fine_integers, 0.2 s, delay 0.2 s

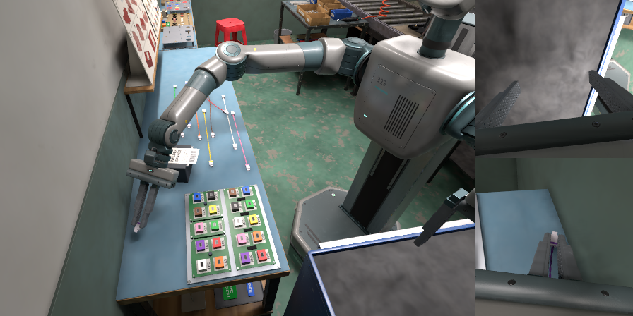R 914 -108 862, 56 44 -70, 72 -68 15, 13. L 452 400 1063, 0 0 -100, 0 -100 0, 128. Base. Camera 861 385 1509, -33 -63 -70, -88 47 -1
91445,-10780,86201,-24933,-11585,-11153,1294,45236,39959,106302,-31414,0,41,12800,0,0,0

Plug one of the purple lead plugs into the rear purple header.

89957,-7692,90072,-24901,-16389,-10659,0,45245,39965,106298,-31405,1,40,12800,-9,14,2
